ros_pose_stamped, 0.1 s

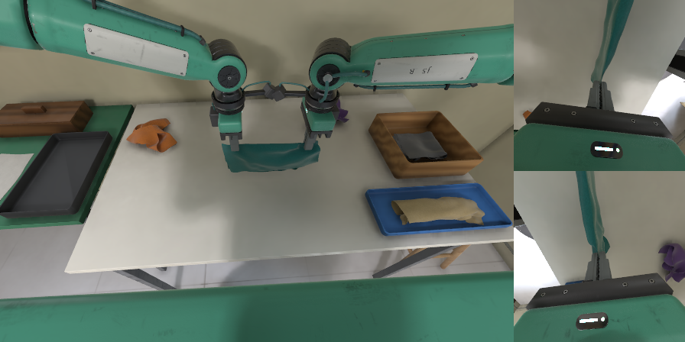R 517 -158 166, 0 1 -100, 100 1 0, 3. L 522 34 166, 0 -1 -100, -100 -1 0, 2. Head -3 53. Camera 129 -4 573, 60 -3 -80, -5 -100 0
right_pose: {position: {x: 0.5173, y: -0.1584, z: 0.1655}, orientation: {x: -0.703, y: -0.711, z: -0.002, w: 0.003}}
right_gripper: {position: 0.0026}
left_pose: {position: {x: 0.5221, y: 0.0339, z: 0.1657}, orientation: {x: 0.710, y: -0.704, z: 0.004, w: 0.003}}
left_gripper: {position: 0.0023}
head: {pan: -0.050, tilt: 0.923}

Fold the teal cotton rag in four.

right_pose: {position: {x: 0.5178, y: -0.1584, z: 0.1647}, orientation: {x: -0.703, y: -0.711, z: -0.002, w: 0.003}}
right_gripper: {position: 0.0028}
left_pose: {position: {x: 0.5226, y: 0.0337, z: 0.1659}, orientation: {x: 0.710, y: -0.704, z: 0.004, w: 0.003}}
left_gripper: {position: 0.0031}
